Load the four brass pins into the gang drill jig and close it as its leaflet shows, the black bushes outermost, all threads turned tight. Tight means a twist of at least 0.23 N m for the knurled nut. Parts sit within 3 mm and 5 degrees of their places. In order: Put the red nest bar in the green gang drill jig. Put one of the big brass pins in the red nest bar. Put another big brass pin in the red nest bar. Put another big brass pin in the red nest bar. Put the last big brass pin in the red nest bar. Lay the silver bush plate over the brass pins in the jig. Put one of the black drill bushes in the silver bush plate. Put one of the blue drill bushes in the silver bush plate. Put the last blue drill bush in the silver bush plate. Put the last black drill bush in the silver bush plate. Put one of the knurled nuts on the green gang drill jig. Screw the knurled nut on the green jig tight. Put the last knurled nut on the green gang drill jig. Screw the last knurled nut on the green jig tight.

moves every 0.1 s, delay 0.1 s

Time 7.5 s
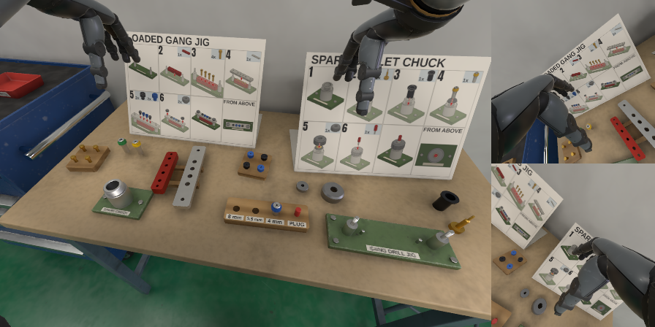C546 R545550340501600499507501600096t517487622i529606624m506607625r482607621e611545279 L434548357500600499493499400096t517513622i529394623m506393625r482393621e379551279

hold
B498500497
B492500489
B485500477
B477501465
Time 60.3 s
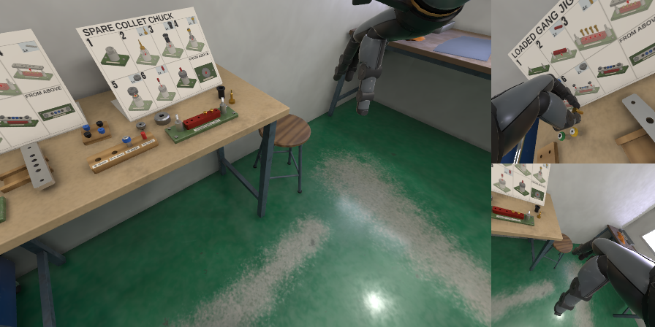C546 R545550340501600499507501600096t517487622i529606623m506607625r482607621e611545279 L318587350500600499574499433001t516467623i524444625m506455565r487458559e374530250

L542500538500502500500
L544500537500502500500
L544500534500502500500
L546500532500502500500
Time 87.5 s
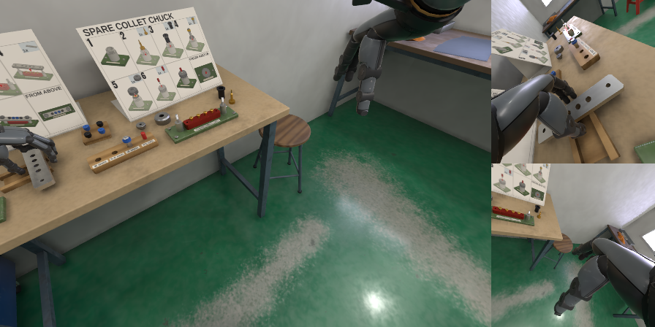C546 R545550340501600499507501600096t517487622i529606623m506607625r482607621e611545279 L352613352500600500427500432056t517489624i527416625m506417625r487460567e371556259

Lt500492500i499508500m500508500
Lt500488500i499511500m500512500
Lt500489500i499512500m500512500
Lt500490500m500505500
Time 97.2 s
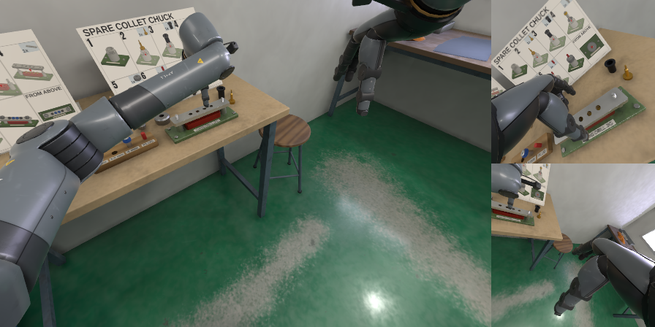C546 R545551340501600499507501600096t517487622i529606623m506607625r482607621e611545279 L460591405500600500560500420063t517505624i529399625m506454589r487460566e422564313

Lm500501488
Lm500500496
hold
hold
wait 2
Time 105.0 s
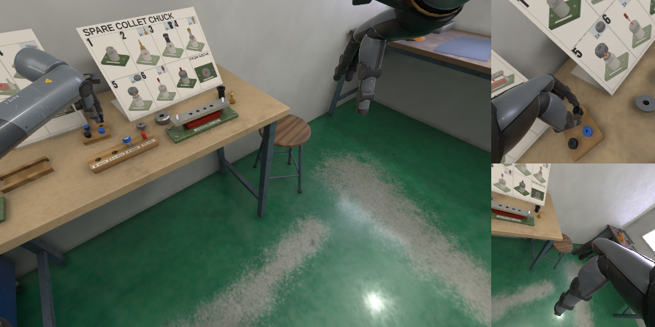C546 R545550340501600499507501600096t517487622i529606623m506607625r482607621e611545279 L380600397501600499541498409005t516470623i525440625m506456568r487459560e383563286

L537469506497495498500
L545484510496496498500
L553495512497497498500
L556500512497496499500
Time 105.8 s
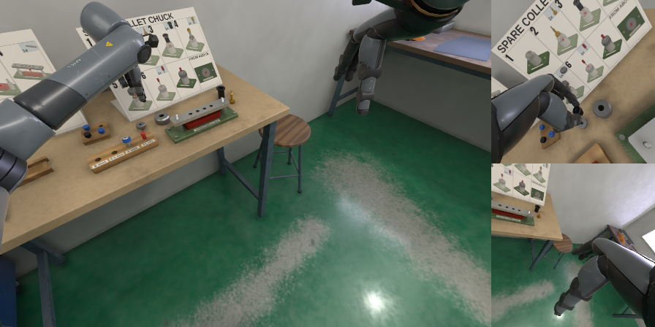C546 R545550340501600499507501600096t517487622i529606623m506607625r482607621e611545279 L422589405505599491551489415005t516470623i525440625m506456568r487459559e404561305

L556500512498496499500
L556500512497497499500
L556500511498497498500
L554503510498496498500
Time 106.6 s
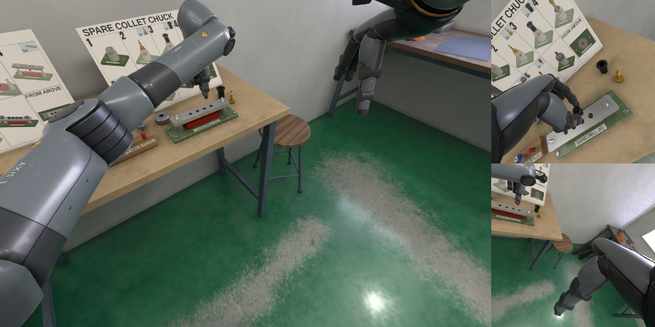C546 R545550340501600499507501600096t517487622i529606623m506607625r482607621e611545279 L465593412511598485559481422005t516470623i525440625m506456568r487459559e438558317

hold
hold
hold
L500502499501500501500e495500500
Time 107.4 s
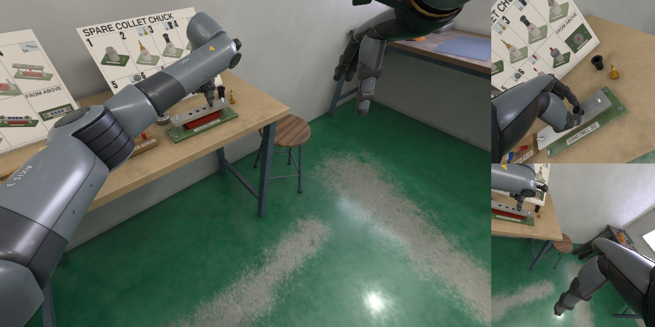C546 R545550340501600499507501600096t517487622i529606623m506607625r482607621e611545279 L466597411510599486560483422005t516470623i525440625m506456568r487459559e436560317

L500502500t502494499m500500499
L499501501
hold
L499501501501500501500
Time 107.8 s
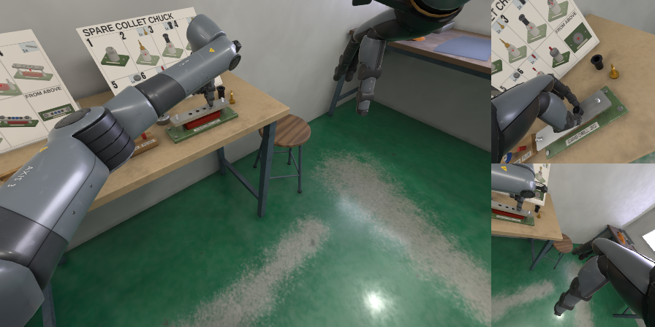C546 R545550340501600499507501600096t517487622i529606623m506607625r482607621e611545279 L466598411510599486560483422005t516470623i525440625m506456567r487459559e436560317

L499501501502500502500
L500501500504500503500
L501501498506500505500
L502502497509500507500
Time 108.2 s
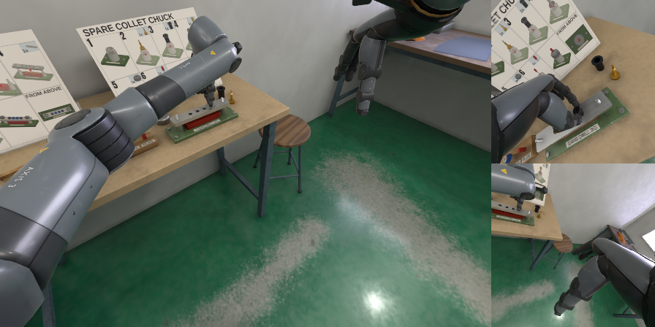C546 R545550340501600499507501600096t517487622i529606623m506607625r482607621e611545279 L466598412508599489560487421006t516470623i525441625m506456567r487459559e435561317

L502502496510500508500
L502501496507500505500
hold
hold
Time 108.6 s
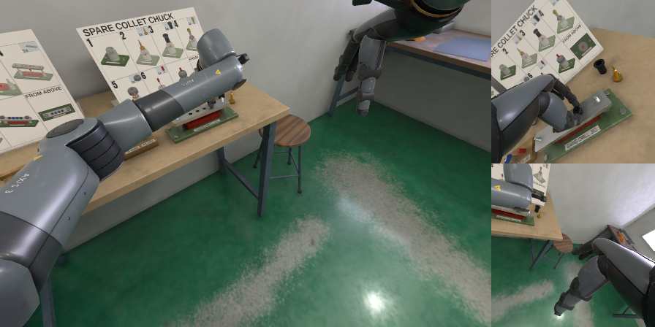C546 R545550340501600499507501600096t517487622i529606623m506607625r482607621e611545279 L467599411498600502561503421006t517470623i525441625m506456567r487459559e430565315

hold
L501500500
Lt502495499i500504499
L500501500t501498500i500501500
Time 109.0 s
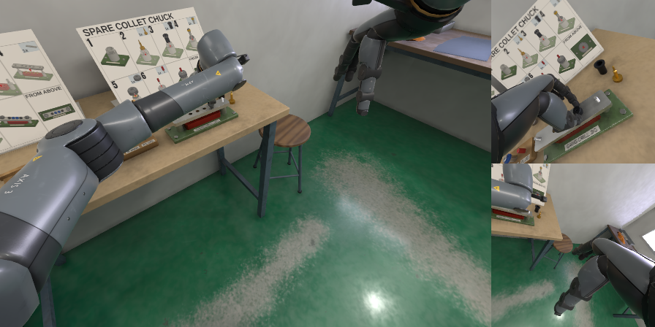C546 R545550340501600499507501600096t517487622i529606623m506607625r482607621e611545279 L467599411498600502561503421006t517470623i525440625m506456567r487459559e430565315

Lt500501500i500499500
Lt500502500
Lt500502500i500499500
Lt500502500i500498500
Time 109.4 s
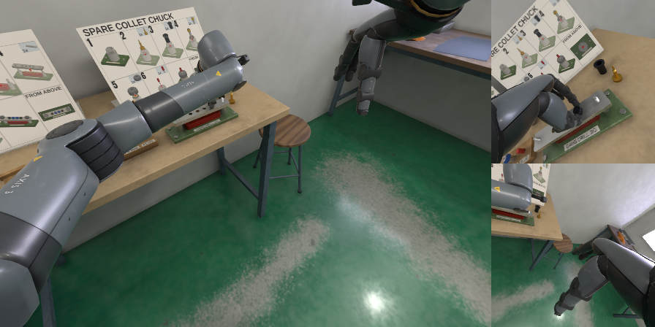C546 R545550340501600499507501600096t517487622i529606623m506607625r482607621e611545279 L467599411498600502561503420008t517472624i525439625m506456567r487459559e430565315

Lt500504500i501494500m500500501r500500501
Lt500503500m500500504r500501504
Lm500500506r500501505
Lm500500506r500501505
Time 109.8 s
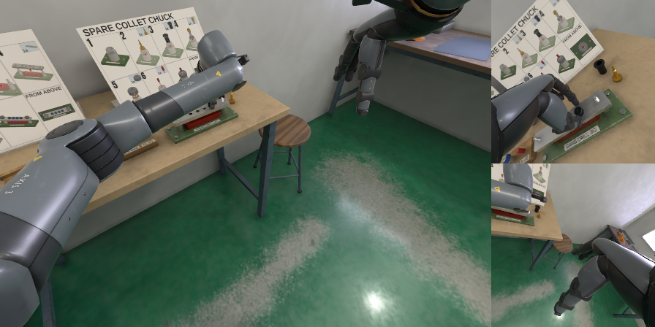C546 R545550340501600499507501600096t517487622i529606623m506607625r482607621e611545279 L467599411498600502561503420014t517475624i525434625m506456569r487460562e430565315

Lm500500504
Lr500500502
Lm500500501
Lm500500501
hold
L500497500t500501500i500498500
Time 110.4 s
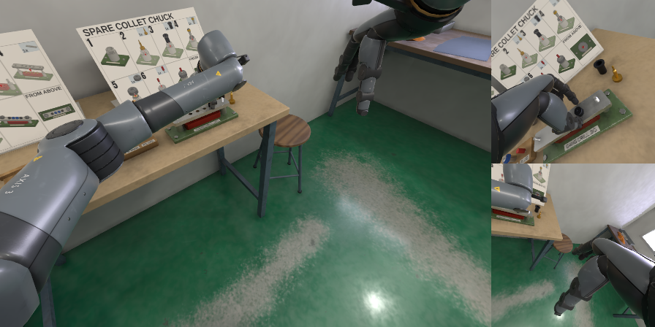C546 R545550340501600499507501600096t517487622i529606623m506607625r482607621e611545279 L467599411498600502561503420014t517475624i525433625m506456574r487460566e430565315

L499487499
L495477498499500500500
L478479493
L460487488
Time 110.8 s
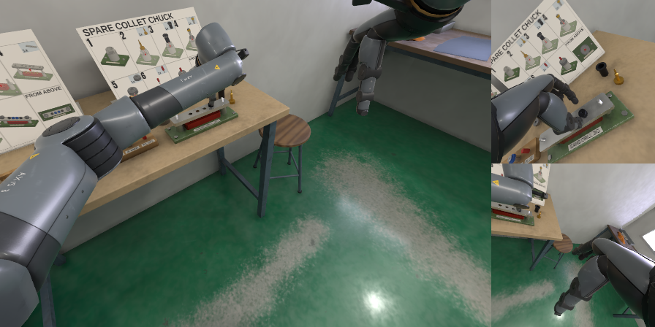C546 R545550340501600499507501600096t517487622i529606623m506607625r482607621e611545279 L466594410498600501561502420016t517476624i525431625m506456575r487460566e430563315

L449495486e455502486
L447499486e455501482
L448500485
L450499485
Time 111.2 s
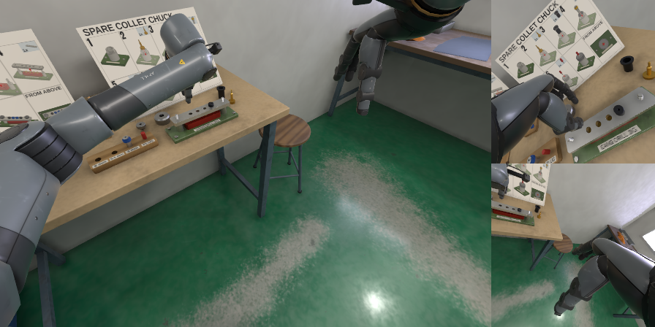C546 R545550340501600499507501600096t517487622i529606623m506607625r482607621e611545279 L444591404498600502561502420016t517476624i526431625m506456575r487460566e408564307

L448499485
L448500485
L448500485
L449499485e471492474
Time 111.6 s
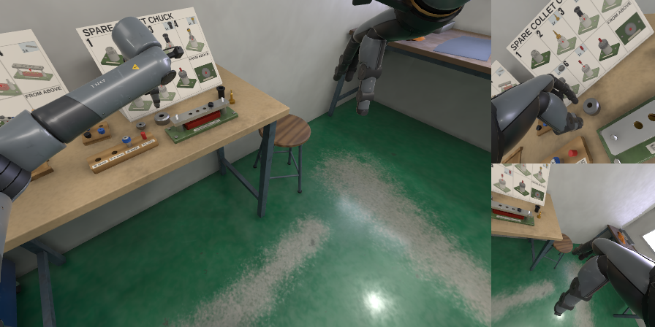C546 R545550340500600499507501600096t517487622i529606623m506607625r482607621e611545279 L424591399498600501561502420016t517476624i526431625m506456575r487460566e396564299

L448499485499500499500
L449499485
L449500485
L449502486
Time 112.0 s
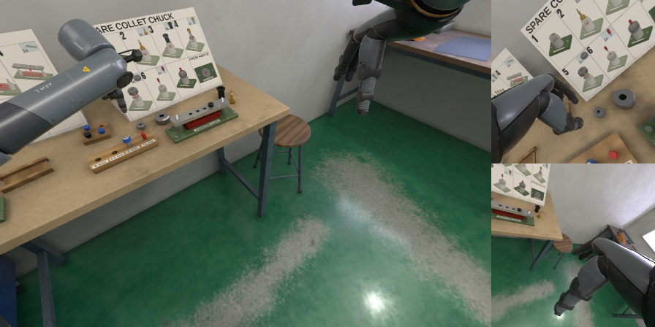C546 R545550340500600499507501600096t517487622i529606623m506607625r482607621e611545279 L401591392499600500561501420016t517476624i526431625m506456575r487460566e385562288

L454512487
L461523489
L476528493
L490525498
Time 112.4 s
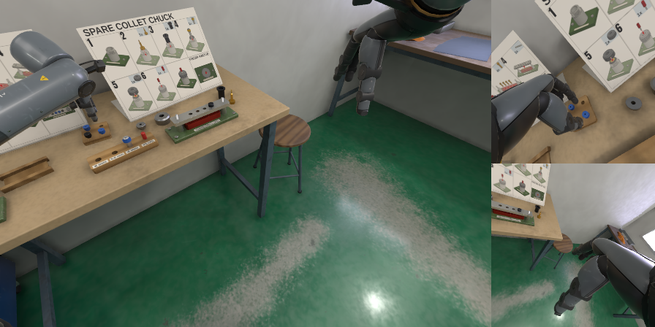C546 R545550340501600499507501600096t517487622i529606623m506607625r482607621e611545279 L380598386500600500561500420016t517476624i526431625m506456575r487460566e377561276

L498516500
hold
hold
hold
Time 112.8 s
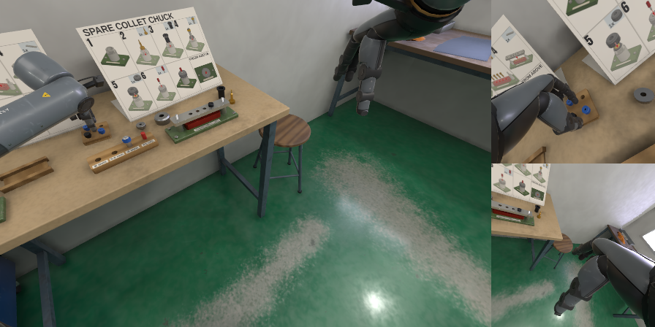C546 R545550340501600499507501600096t517487622i529606623m506607625r482607621e611545279 L379603386500600500561500421016t517476624i526431625m506456575r487460566e377562275

L501508504
L503516509
L502519507e504507507
L501517503e502504504
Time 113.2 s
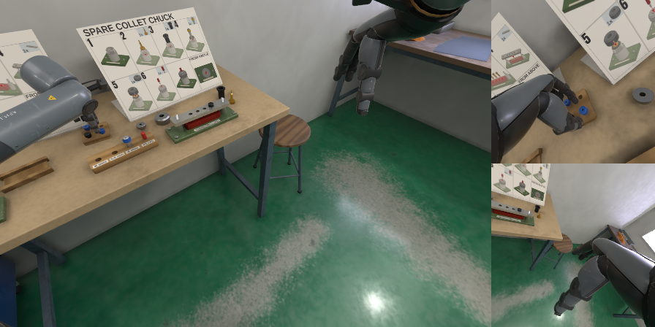C546 R545550340501600499507501600096t517487622i529606623m506607625r482607621e611545279 L380607388500600500561500420016t517476624i526431625m506456575r487460566e379565278

L500509500500500500500e501503502
hold
hold
L500500500t500496500i499504500
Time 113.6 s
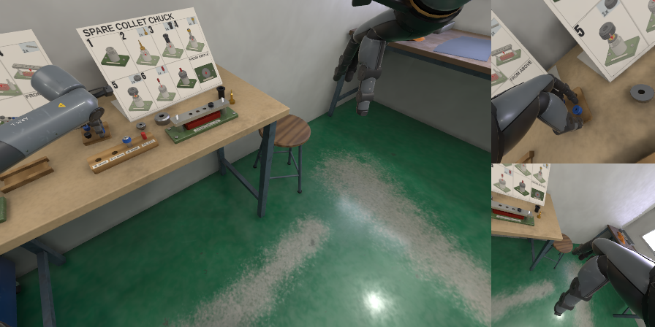C546 R545551340501600499507501600096t517487622i529606623m506607625r482607621e611545279 L380611388500600500561500421016t517476624i526431625m506456575r487460566e379565278

Lt500494500i499506500
Li499506500
Lt500495500i499507500
Lt500496500i499507500
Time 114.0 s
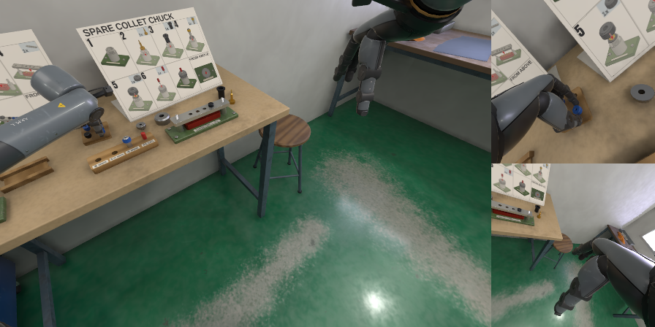C546 R545551340501600499507501600096t517487622i529606623m506607625r482607621e611545279 L380611388500600500561500421007t517470624i525437625m506456575r487460566e379565278

Lt500496500i499505500
Lt501497499i500505498
Lt501495498i499507497m500500497r500500498
Lr500500497
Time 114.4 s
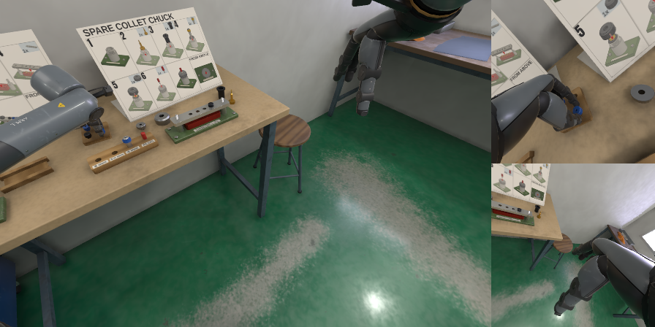C546 R545551340501600499507501600096t517487622i529606623m506607625r482607621e611545279 L380611388500600500561500421006t516470624i525440625m506456574r487460566e379565278

Lm500500497
Lt501496499i500504499m500500497r500500497
Lm500500497r500499498
Lr500499498
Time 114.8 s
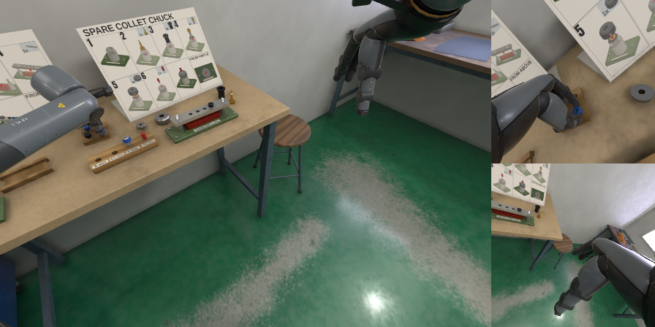C546 R545551340501600499507501600096t517487622i529606623m506607625r482607621e611545279 L380611388500600500561500421006t516470623i525440625m506456571r487460563e379565278

L500498500
L501488500
L502475500499500499500
L508463502498500498500
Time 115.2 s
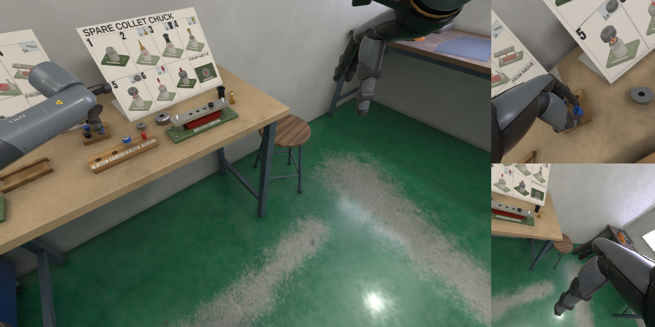C546 R545551340501600499507501600096t517487622i529606623m506607625r482607621e611545279 L380608388500600500561500421006t516470623i525440625m506456569r487459561e379565278

L516456504497500498500
L529462507497500498500
L540473510497500498500e515493523
L547485512497500498500
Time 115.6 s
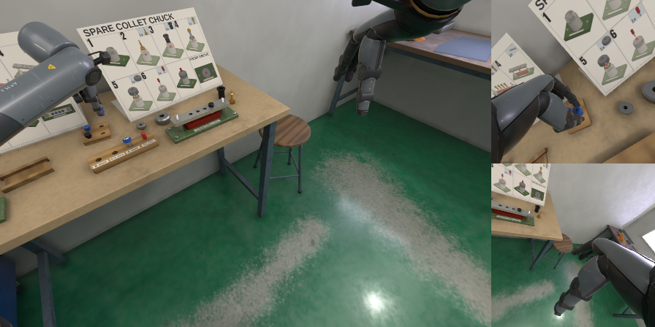C546 R545551340501600499507501600096t517487622i529606623m506607625r482607621e611545279 L389592391503600496561495421006t516470623i525440625m506456569r487459561e382561284

L549494512497500498500
L551499512
L551500513498500499500
L550500513497500498500
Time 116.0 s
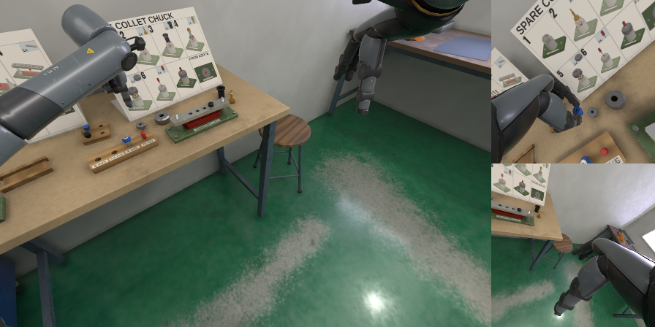C546 R545550340501600499507501600096t517487622i529606623m506607625r482607621e611545279 L414588397506599492560490421006t516470623i525440625m506456569r487459561e394561298

L551500512
L551500512498500498500
L551500512498500498500e533495521
L551500513498500498500
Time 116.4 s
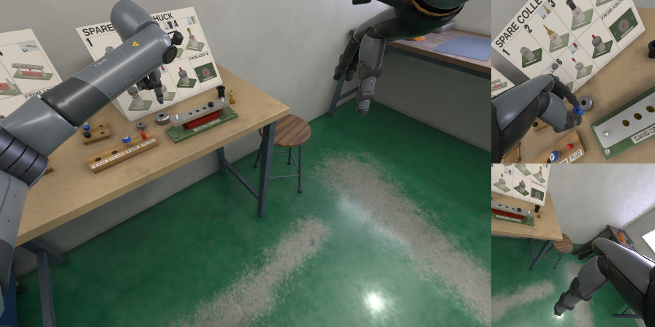C546 R545550340501600499507501600096t517487622i529606623m506607625r482607621e611545279 L433588401508599488560486422006t516470623i525440625m506456569r487459561e404562305

L550500513498500498500
L550502512498500498500
L546506511498500499500
L531513507499500499500
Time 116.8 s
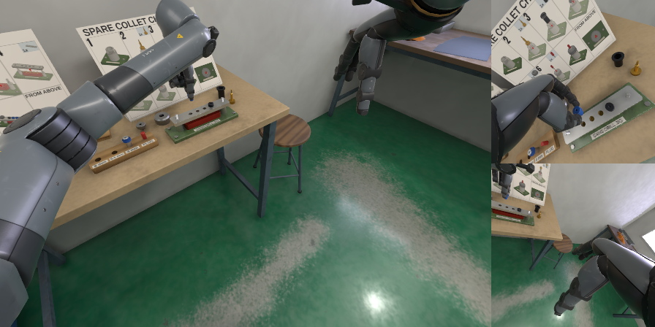C546 R545550340501600499507501600096t517487622i529606623m506607625r482607621e611545279 L455589406511598485560481422006t516470623i525440625m506456569r487459561e421559314

L515518504
L503513501500500499500
hold
hold
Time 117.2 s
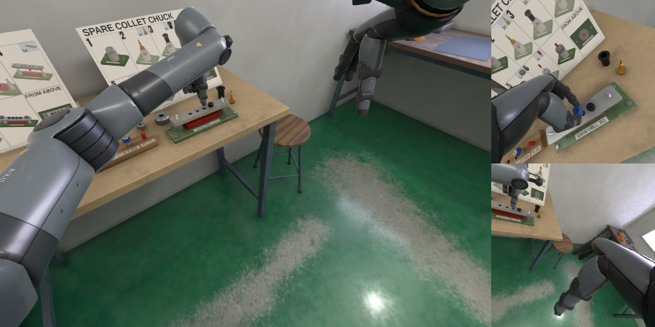C546 R545550340501600499507501600096t517487622i529606623m506607625r482607621e611545279 L461595408512598483560480422006t516470623i525440625m506456569r487459561e430560316

hold
L501503499
L500506498
L499506499
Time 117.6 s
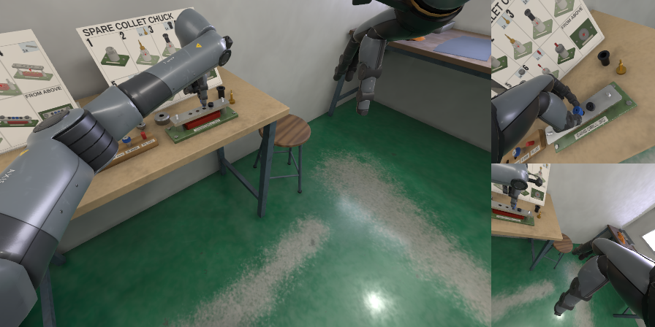C546 R545550340501600499507501600096t517487622i529606623m506607625r482607621e611545279 L461596408512598484560480422006t516470623i525440625m506456569r487459561e429561316

L500504500
L501502500
L500502500
hold
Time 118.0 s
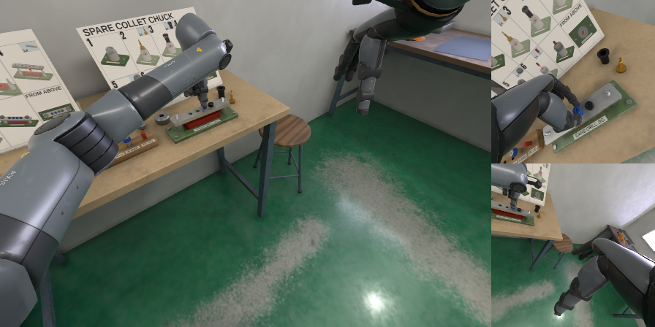C546 R545550340501600499507501600096t517487622i529606623m506607625r482607621e611545279 L461598408512598484560480422006t516470623i525440625m506456569r487459561e429562315

L498501501501500501500
hold
L500500500502500502500
L501500499504500503500
